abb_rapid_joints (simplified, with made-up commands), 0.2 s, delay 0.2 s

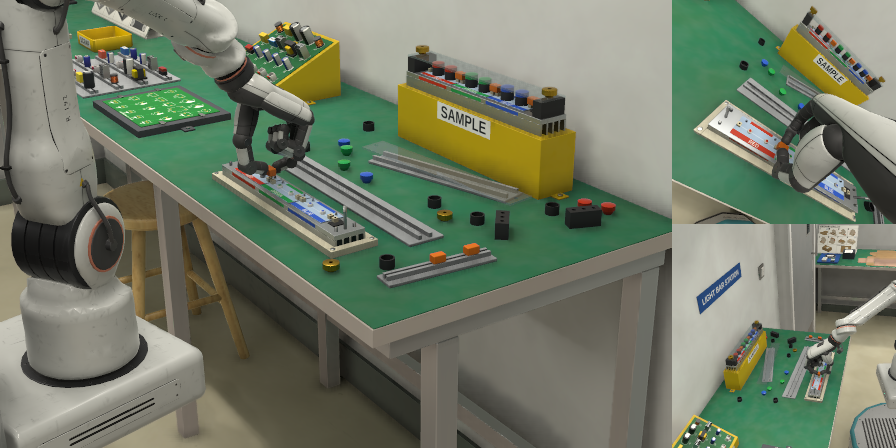R joints -20 -8 127 -41 42 43, 521 121 44, -7 2 -100, 97 -23 -7, 1, tips 25 50 154, 26 80 157, 9 64 89, -14 61 79, -31 59 73. Torso joints 334. Base. Camera -604 -1176 688, 64 66 -39, 71 -71 -3
MoveAbsJ [-19.9,-8.2,127.3,-40.7,42.0,42.7], v10, fine, tool0;
g_MoveTo 0.7;
Set_thumb [24.8,50.3,154.2];
Set_index [25.8,80.3,156.6];
Set_middle [9.4,64.4,88.9];
Set_ring [-14.3,60.7,79.4];
Set_little [-31.3,59.2,72.6];
Set_torso [334.2];
Set_base [0.0,0.0,0.0];

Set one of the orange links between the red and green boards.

MoveAbsJ [-20.2,-8.1,128.6,-42.6,40.1,45.9], v40, fine, tool0;
g_MoveTo 0.5;
Set_thumb [24.9,54.7,152.9];
Set_index [26.9,74.5,153.0];
Set_middle [9.4,64.4,88.8];
Set_ring [-14.7,60.6,79.4];
Set_little [-30.4,59.2,73.2];
Set_base [0.1,0.0,0.0];
